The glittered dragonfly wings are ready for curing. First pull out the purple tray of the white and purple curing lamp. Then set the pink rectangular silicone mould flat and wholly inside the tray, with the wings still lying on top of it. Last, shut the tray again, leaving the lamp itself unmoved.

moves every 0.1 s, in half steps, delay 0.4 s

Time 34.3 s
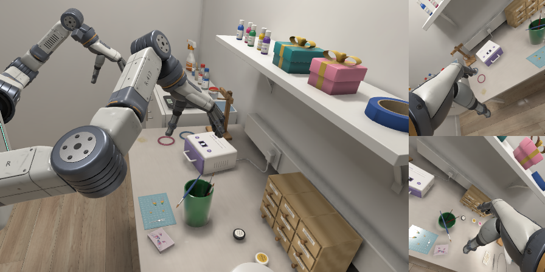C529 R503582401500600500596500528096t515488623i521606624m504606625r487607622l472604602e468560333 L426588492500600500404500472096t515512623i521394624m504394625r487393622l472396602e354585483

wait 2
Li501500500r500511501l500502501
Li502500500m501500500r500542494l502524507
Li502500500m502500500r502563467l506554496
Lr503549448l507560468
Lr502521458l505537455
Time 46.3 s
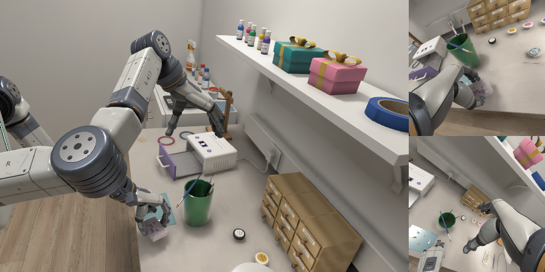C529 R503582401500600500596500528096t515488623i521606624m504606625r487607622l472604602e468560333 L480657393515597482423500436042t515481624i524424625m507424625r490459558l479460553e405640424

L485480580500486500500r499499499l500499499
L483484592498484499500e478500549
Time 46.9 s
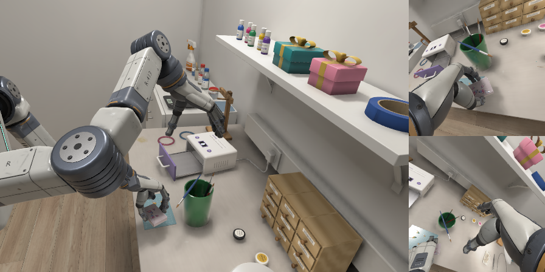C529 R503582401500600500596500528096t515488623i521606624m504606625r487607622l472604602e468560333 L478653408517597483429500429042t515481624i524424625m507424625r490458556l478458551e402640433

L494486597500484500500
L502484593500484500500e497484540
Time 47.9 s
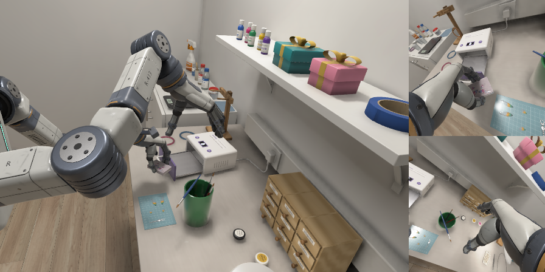C529 R503582401500600500596500528096t515488623i521606624m504606625r487607622l472604602e468560333 L477646455521597488451500413042t514481624i524424625m507424625r490458556l478458551e398635450

L541500592500484500500
L537502579500486500500
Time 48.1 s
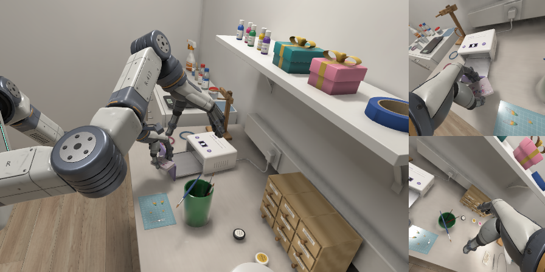C529 R503582401500600500596500528096t515488623i521606624m504606625r487607622l472604602e468560333 L479645459521597488454499411042t515481624i524424625m506424625r490457556l478458551e401633452

L532504566501486498500
L520504547503490499500
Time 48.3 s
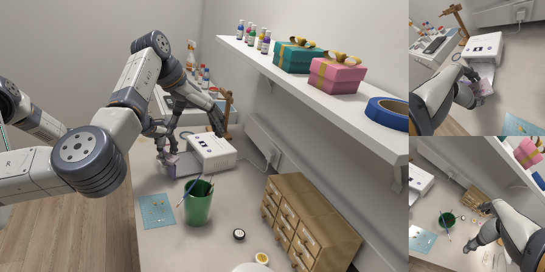C529 R503582401500600500596500528096t515488623i521606624m504606625r487607622l472604602e468560333 L484644469522597490459500409042t515481625i524424625m506424625r490457556l478458551e404630454

L511500526
L507500514503498499500
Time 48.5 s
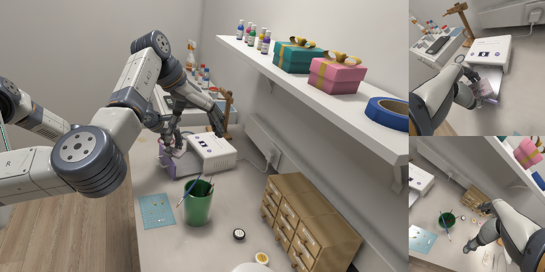C529 R503582401500600500596500528096t515488623i521606624m504606625r487607622l472604602e468560333 L488645479522597490464499407042t515481625i524424625m506424625r490457556l478458551e408626455

L503500508501498498500
L501500503
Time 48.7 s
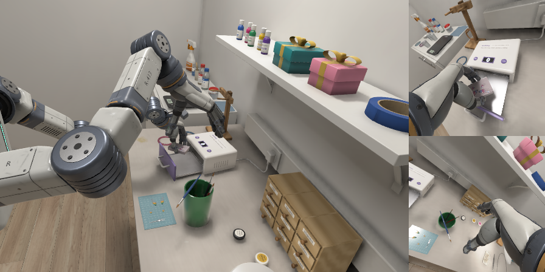C529 R503582401500600500596500528096t515488623i521606624m504606625r487607622l472604602e468560333 L492645485523597492468499405042t515481625i524424625m506424625r490457556l478458551e411624456

hold
hold
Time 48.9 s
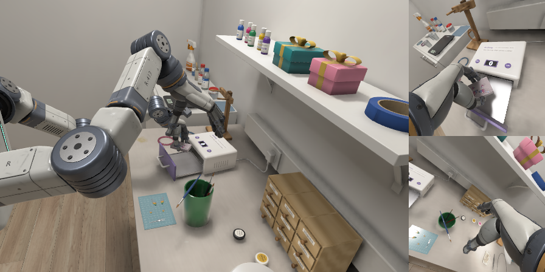C529 R503582401500600500596500528096t515488623i521606624m504606625r487607622l472604602e468560333 L493645488523597492469500405042t515481625i524424625m506424625r490457556l478458551e411623456

L503522499
L505546498
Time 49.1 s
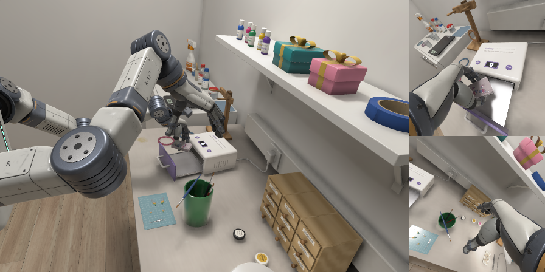C529 R503582401500600500596500528096t515488623i521606624m504606625r487607622l472604602e468560333 L493645488523597493470500405042t515481625i524424625m506424625r490457556l478458551e411623456

L503560497
L503558499
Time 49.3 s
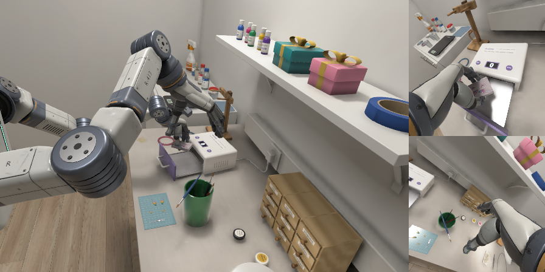C529 R503582401500600500596500528096t515488623i521606624m504606625r487607622l472604602e468560333 L493646488524597493470500405042t515481625i524424625m506424625r490457556l478458551e411623456

L501552498e491508496
L501544498
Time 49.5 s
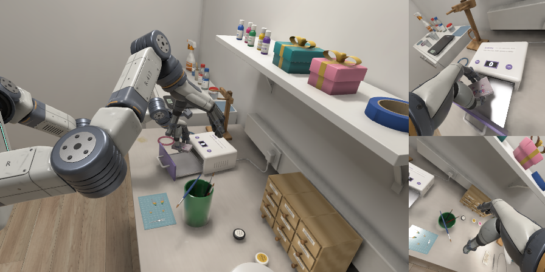C529 R503582401500600500596500528096t515488623i521606624m504606625r487607622l472604602e468560333 L493650488523597493470500405042t515481625i524424625m506424625r490457556l478458551e411624455

L500532500
L500522500
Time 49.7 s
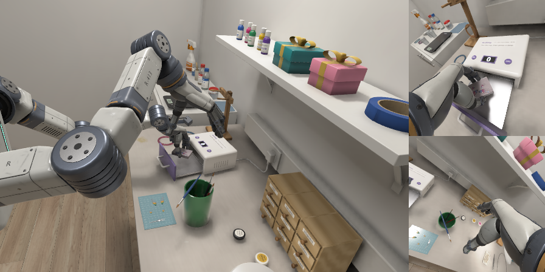C529 R503582401500600500596500528096t515488623i521606624m504606625r487607622l472604602e468560333 L494657488523597493470500405042t515481625i524424625m506424625r490457556l478458551e410626454

L500510500
L500502500
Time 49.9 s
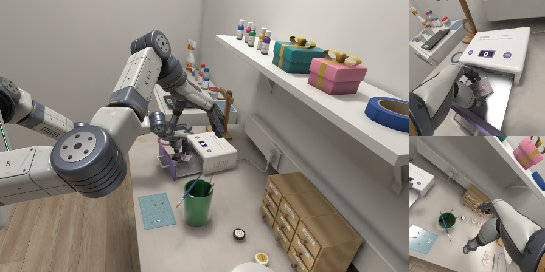C529 R503582401500600500596500528096t515488623i521606624m504606625r487607622l472604602e468560333 L494663488523597493470500405042t515481625i524424625m506424625r490457556l478458551e409626454

hold
hold
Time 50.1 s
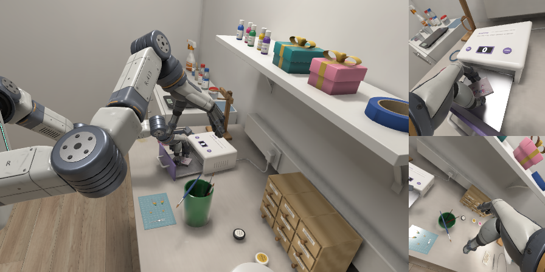C529 R503582401500600500596500528096t515488623i521606624m504606625r487607622l472604602e468560333 L494664488523597493470500405042t515481625i524424625m506424625r490457556l478458551e409627453

Lt500493499i499504500m500503500
Lt500499500i500501500m500501500
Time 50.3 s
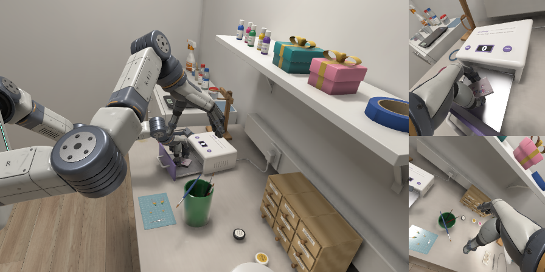C529 R503582401500600500596500528096t515488623i521606624m504606625r487607622l472604602e468560333 L494665488523597493470500405043t515481625i524424626m506424625r490457556l478458551e409627453

Lt500502500i500498500m500498500
L500502500t500504500i500496500m500496500
Lt500507500i500493500m500493500r500501502l500501501
Li500495500m500492500r500500504l501502505
Lt500503500i500498500m500493500r500501504l500501503
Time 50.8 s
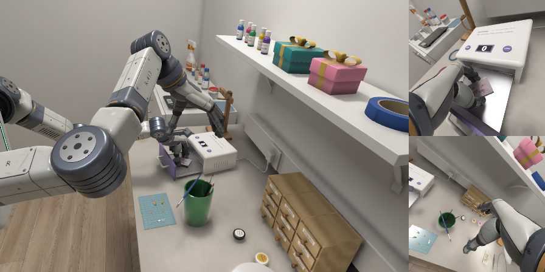C529 R503582401500600500596500528096t515488623i521606624m504606625r487607622l472604602e468560333 L494665488523597493470500405044t515483625i524424626m506423625r490457556l478458551e409627453

Lr500503504l501502505
L500492500r500502504l500500503
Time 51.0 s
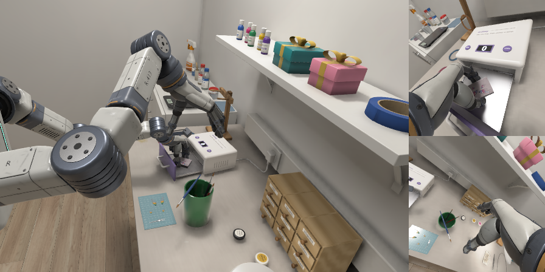C529 R503582401500600500596500528096t515488623i521606624m504606625r487607622l472604602e468560333 L494665488523597493470500405049t515485625i524421626m506421625r490457556l478458551e409627453

L500474500r500502503l500500502
L500452500m500503500r500500502l500500502
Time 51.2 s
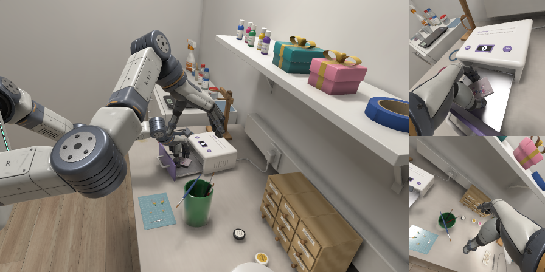C529 R503582401500600500596500528096t515488623i521606624m504606625r487607622l472604602e468560333 L494665488523597493470500405058t515489625i524417626m506416625r490458559l478459554e409627453

L500436500m500504500r500500502
L500434500
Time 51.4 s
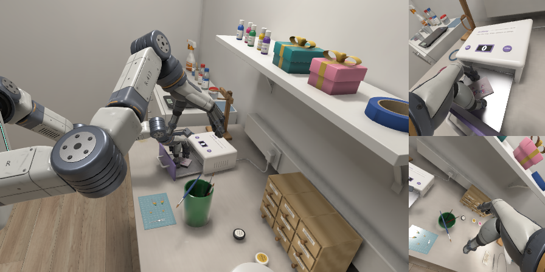C529 R503582401500600500596500528096t515488623i521606624m504606625r487607622l472604602e468560333 L494665488523597493470500405059t515489625i524417626m506414625r490460562l478460556e409627453

L500436500r500500502
L500454500m500501500
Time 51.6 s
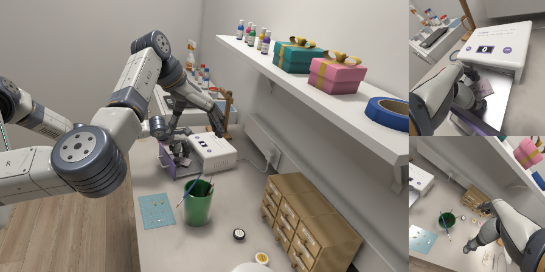C529 R503582401500600500596500528096t515488623i521606624m504606625r487607622l472604602e468560333 L494661488523597493470500405059t515489625i524417626m506413625r490460564l478460557e409626454

L500478500l501501501
hold
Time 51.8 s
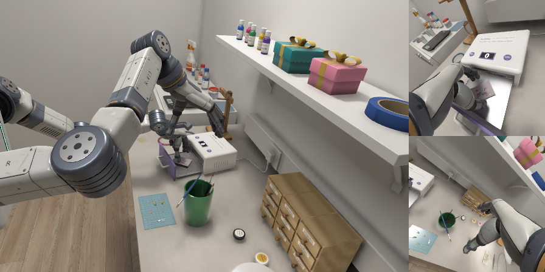C529 R503582401500600500596500528096t515488623i521606624m504606625r487607622l472604602e468560333 L494654488524597493470500405058t515489625i524417626m506416625r490460565l478460559e410624455

hold
L485502494509508499500t500495500i500506500m500506500
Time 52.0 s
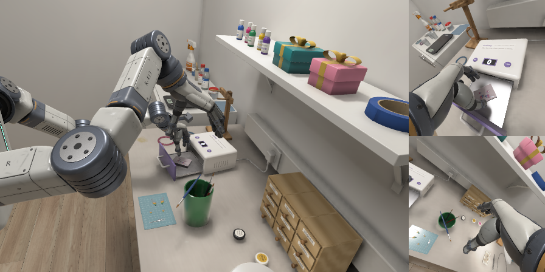C529 R503582401500600500596500528096t515488623i521606624m504606625r487607622l472604602e468560333 L494647488524597493470500405057t515489625i524417626m506417625r490460566l478460559e412623456

L470502484520518499500t500489500i500512500m500512500
L459504477524524499500t500489500i500512500m500512500
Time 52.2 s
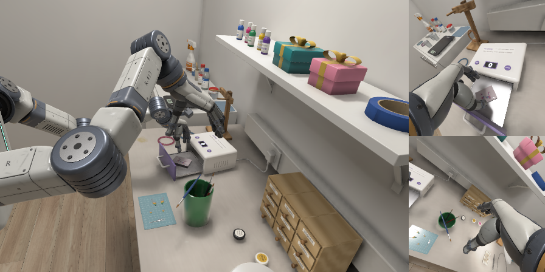C529 R503582401500600500596500528096t515488623i521606624m504606625r487607622l472604602e468560333 L494646488523597493470500405057t515489625i524417626m506417625r490460566l479461559e412623456

L458504477527524498500t500489500i500509500m500511500
L458504477526524495500t500494500i500507500m500505500e426520518
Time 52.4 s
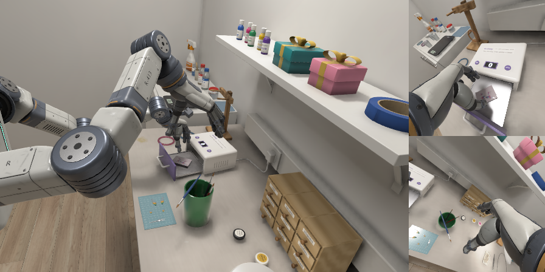C529 R503582401500600500596500528096t515488623i521606624m504606625r487607622l472604602e468560333 L492646487523597495468503405054t515488625i524419626m506419625r490460566l479461560e410624456

L456504476526526495500t500496500m500504500e421514520
L456504476524524493500t500498499e421510516
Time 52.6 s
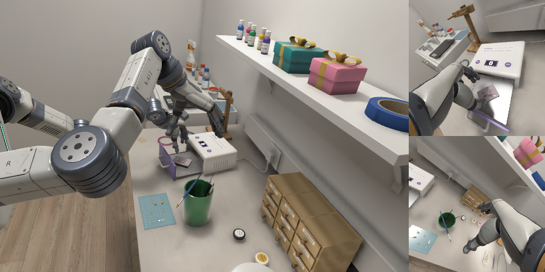C529 R503582401500600500596500528096t515488623i521606624m504606625r487607622l472604602e468560333 L488646485524597502459512409037t515480625i524428626m506428625r490460566l479461560e403627458

L456506476525524491500t501493498i499504499m500504499r500499498l500500499
L453508477526524489500t500498500i500500499m501500500r500499500l500499500
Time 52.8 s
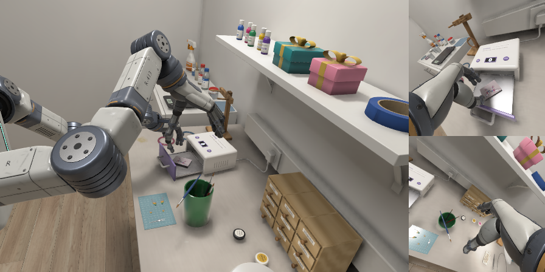C529 R503582401500600500596500528096t515488623i521606624m504606625r487607622l472604602e468560333 L484646483525596508454520414029t515476625i524431626m506432625r490460566l479461560e395630459

L453508477524524488500i500499500m500499500l500499500
L455512478522522487500l500500501
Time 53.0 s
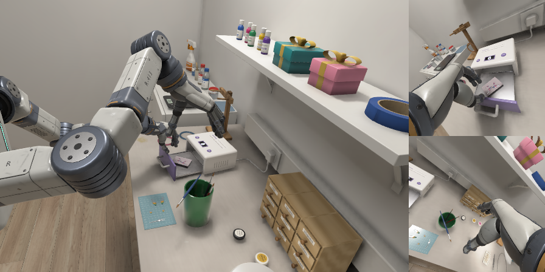C529 R503582401500600500596500528096t515488623i521606624m504606625r487607622l472604602e468560333 L480646481529595515446529421025t515474625i524435626m506434625r490460566l479461560e386631461

L457520479523522485500
L462530481522522483500
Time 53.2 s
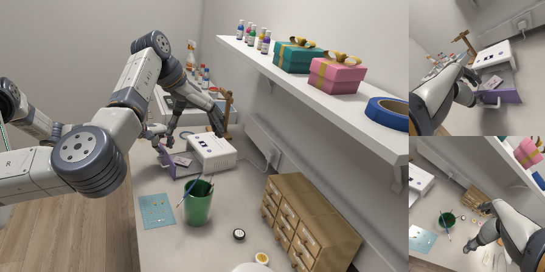C529 R503582401500600500596500528096t515488623i521606624m504606625r487607622l472604602e468560333 L475647478534591522441539430019t515471624i523437625m506436625r490460566l479461559e376631462

L466538482521522480500
L473546487518522481500
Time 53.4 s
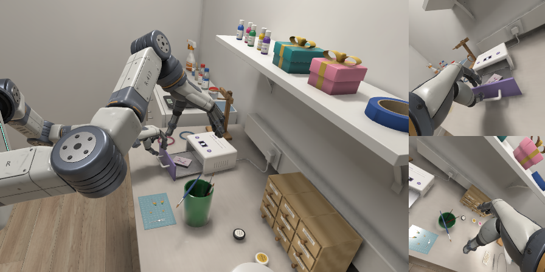C529 R503582401500600500596500528096t515488623i521606624m504606625r487607622l472604602e468560333 L469648476542586528436550441022t515472624i524435625m506435625r490459566l478460560e367630462

L482552491517518485500
L499550497509510493500
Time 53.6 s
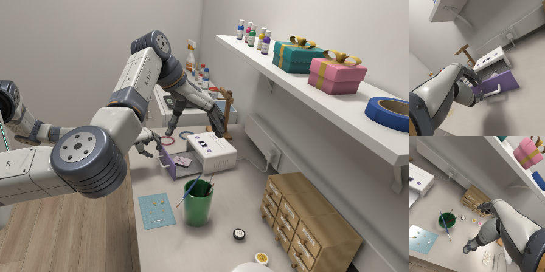C529 R503582401500600500596500528096t515488623i521606624m504606625r487607622l472604602e468560333 L465649474548582531435557449022t515472625i524435626m506435625r490459566l478461560e358629461

L516544504
L529524514e530514499
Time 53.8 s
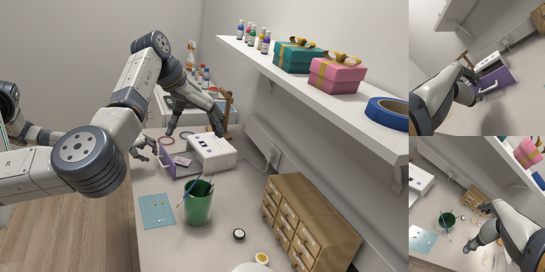C529 R503582401500600500596500528096t515488623i521606624m504606625r487607622l472604602e468560333 L462655472559574532437567462022t515472625i524435626m506435625r490459566l478461560e351630455

L536508518
L541498523
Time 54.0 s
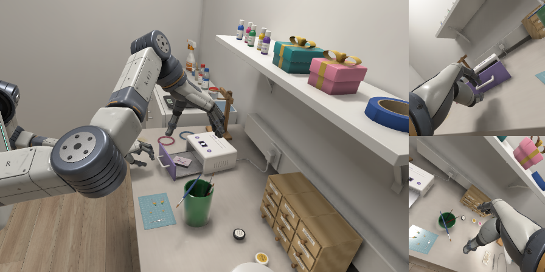C529 R503582401500600500596500528096t515488623i521606624m504606625r487607622l472604602e468560333 L461659472562571533437570466022t515472625i524435626m506435625r490459566l478461560e349633449

L546498525
L554498528
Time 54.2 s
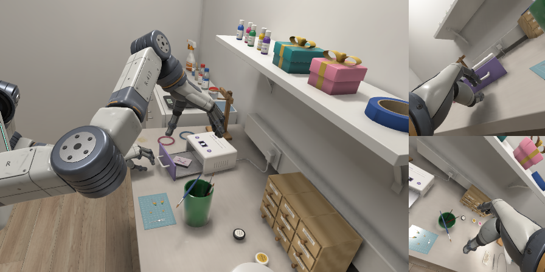C529 R503582401500600500596500528096t515488623i521606624m504606625r487607622l472604602e468560333 L464664473562571533437570467022t515472625i524435626m506435625r490459566l478461560e352635448

L559498530
L562498533e562500518
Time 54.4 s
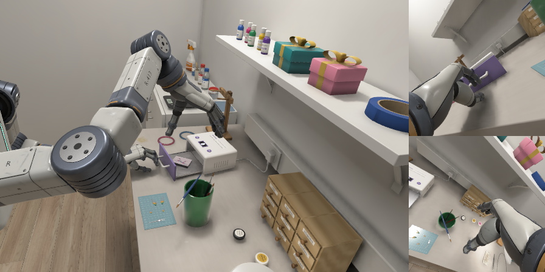C529 R503582401500600500596500528096t515488623i521606624m504606625r487607622l472604602e468560333 L467664475562571533437571467022t515472625i524435626m506435625r490459566l478461560e357636450

L558498532e560496517
L548498525e550496509
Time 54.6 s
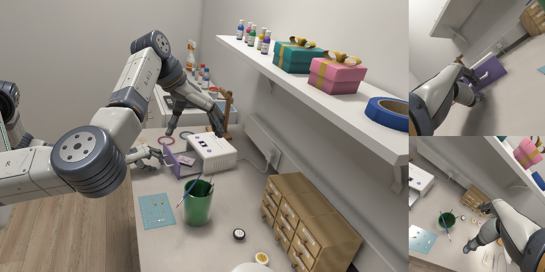C529 R503582401500600500596500528096t515488623i521606624m504606625r487607622l472604602e468560333 L473664478562571533437570467022t515472625i524435626m506435625r490459566l478461560e362637452

L541498521m500499501e543498504
L531500514e532500502
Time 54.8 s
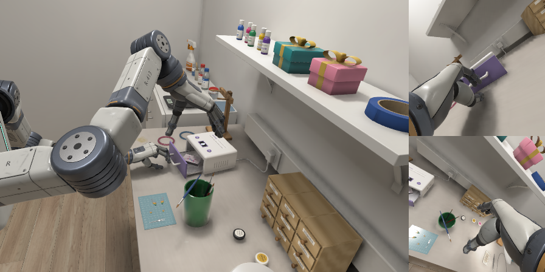C529 R503582401500600500596500528096t515488623i521606624m504606625r487607622l472604602e468560333 L480664481562571533437570467022t515472625i524435626m506435625r490459566l478461560e370637454

L522500511e522500500
Le511498500
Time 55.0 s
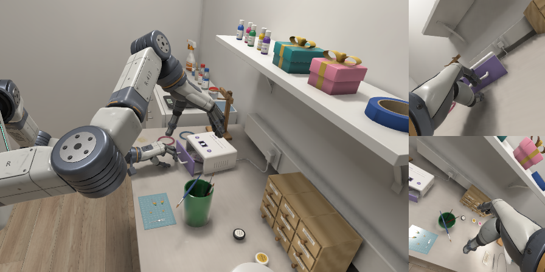C529 R503582401500600500596500528096t515488623i521606624m504606625r487607622l472604602e468560333 L486664485562571533437570467022t515472625i524435626m506435625r490459566l478461560e375636455

hold
L502500501
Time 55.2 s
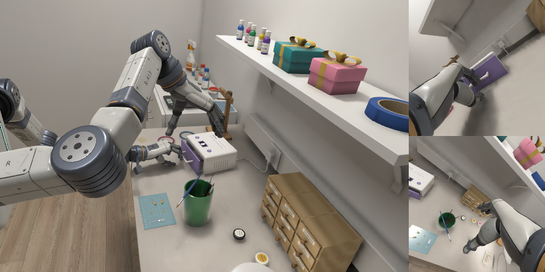C529 R503582401500600500596500528096t515488623i521606624m504606625r487607622l472604602e468561333 L490664487562571533437570467022t515472625i524435626m506435625r490459566l478461560e379636455

hold
L498498499t500505500i500494500m501492500
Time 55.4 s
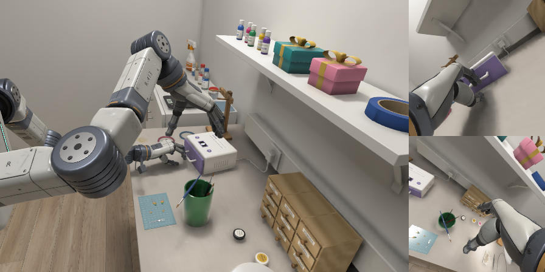C529 R503582401500600500596500528096t515488623i521606624m504606625r487607622l472604602e468560333 L492664487562571533437570467022t515472625i524435625m506436625r490459566l478461560e381636455

L485490494t500516500i500480500m501478500
L470476488i500478499m500476499
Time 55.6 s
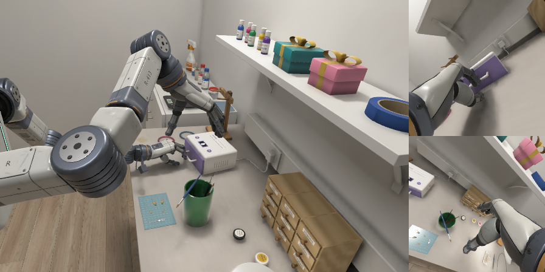C529 R503582401500600500596500528096t515488623i521606624m504606625r487607622l472604602e468560333 L492664487562571533437571467021t515472625i524435625m506436625r490459566l478461560e381636455

L468454487497500507500i500488499m500489499
L473436487492500516500i500499500m499501500
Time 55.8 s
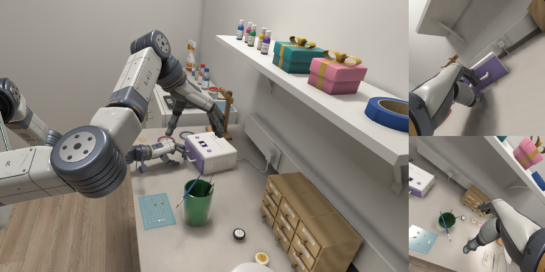C529 R503582401500600500596500528096t515488623i521606624m504606625r487607622l472604602e468560333 L492663487562571533437571467024t515473625i524434625m506434625r490459566l478461560e380636455

L474426490489500523500i500503501
L478428491489500523500e499418573
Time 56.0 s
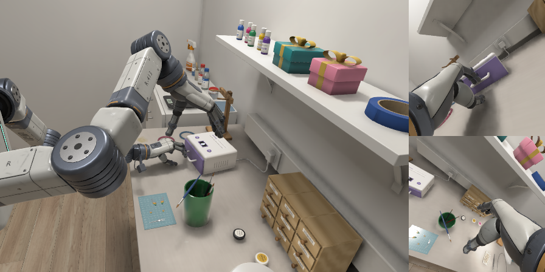C529 R503582401500600500596500528096t515488623i521606624m504606625r487607622l472604602e468560333 L488661486563571533437571467052t515484625i524418625m507417625r490459566l478461560e377635457

L483438493490500520500i500502500m500501500
L487452495492500516500
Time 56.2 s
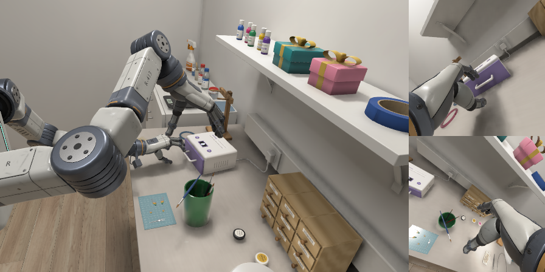C529 R503582401500600500596500528096t515488623i521606624m504606625r487607622l472604602e468560333 L485654484559575530434566465057t515487625i524415625m506415625r490459566l478461560e374628465

L493474495494500509500
hold
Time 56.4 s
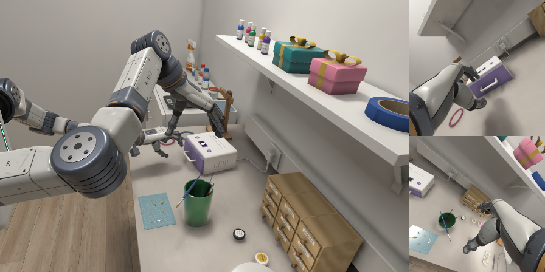C529 R503582401500600500596500528096t515488623i521606624m504606625r487607622l472604602e468561333 L483646483552581527428559463056t515488625i524417626m506418625r490459566l478461560e373620473

hold
hold
